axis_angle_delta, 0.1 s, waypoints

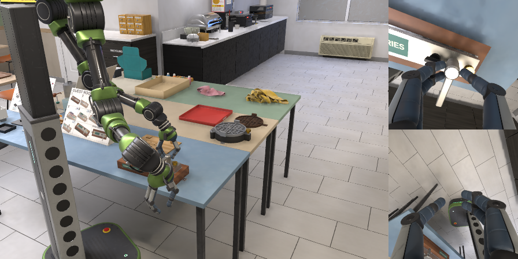R 70 -739 204, 0 0 -100, -100 4 0, 30, tips 0 -24 146, 12 23 147, -12 23 146. L 368 -299 113, -3 1 -100, 61 -79 -2, 27, tips 0 22 144, 12 -22 147, -12 -22 146. Base. Camera -406 -1579 902, 54 74 -40, 80 -60 -2

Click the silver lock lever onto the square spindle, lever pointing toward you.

right position: 0.0 0.0 0.0; rotation: -0.09 -0.99 0.04 0.1; gripper: 3.0; thumb: 0.0 0.0 0.0; index: 0.0 0.0 -0.1; middle: 0.0 0.0 0.0
left position: 0.0 0.0 0.0; gripper: 3.4; thumb: 0.0 0.5 0.1; index: 0.0 -0.5 0.0; middle: 0.0 -0.4 0.0
base: 0.0 0.0 0.0
